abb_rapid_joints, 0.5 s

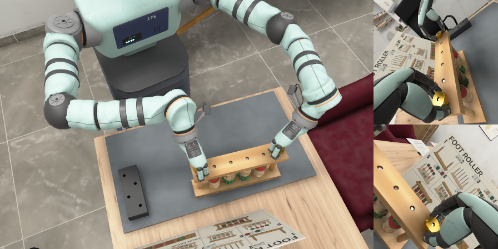R joints 105 42 -75 89 91 -97 107, 630 -43 167, 0 1 -100, 100 -9 0, 25, tips 9 20 104, 18 58 105, 3 57 105. L joints 91 48 -51 52 134 -94 -24, 679 183 167, 0 0 -100, -29 96 0, 25, tips 14 -20 104, 18 -58 105, 3 -57 105. Torso joints 153. Camera 990 -202 1077, -47 18 -86, 44 90 -5
T_ROB_R: MoveAbsJ [105.1,42.3,-74.7,89.1,90.5,-96.7,106.9], vmax, fine, tool0;
T_ROB_R: g_MoveTo 25.1;
T_ROB_R: Set_thumb [9.5,19.8,104.3];
T_ROB_R: Set_index [17.7,58.0,105.3];
T_ROB_R: Set_middle [3.5,56.9,104.6];
T_ROB_L: MoveAbsJ [91.5,47.6,-51.3,51.7,133.7,-93.9,-23.7], vmax, fine, tool0;
T_ROB_L: g_MoveTo 25.1;
T_ROB_L: Set_thumb [14.5,-20.2,104.5];
T_ROB_L: Set_index [17.9,-58.3,105.4];
T_ROB_L: Set_middle [3.3,-57.4,105.4];
Set_torso [153.3];

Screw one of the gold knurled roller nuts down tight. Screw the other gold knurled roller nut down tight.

T_ROB_R: MoveAbsJ [92.4,44.7,-56.9,79.7,107.7,-76.7,19.3], vmax, fine, tool0;
T_ROB_R: g_MoveTo 28.3;
T_ROB_R: Set_thumb [12.1,20.1,104.4];
T_ROB_R: Set_index [17.7,58.7,105.3];
T_ROB_R: Set_middle [3.5,58.1,105.0];
T_ROB_L: MoveAbsJ [97.4,59.7,-71.3,83.7,93.8,-72.6,58.5], vmax, fine, tool0;
T_ROB_L: g_MoveTo 29.2;
T_ROB_L: Set_thumb [13.2,-20.0,104.4];
T_ROB_L: Set_index [17.9,-59.0,105.4];
T_ROB_L: Set_middle [3.1,-58.6,105.4];
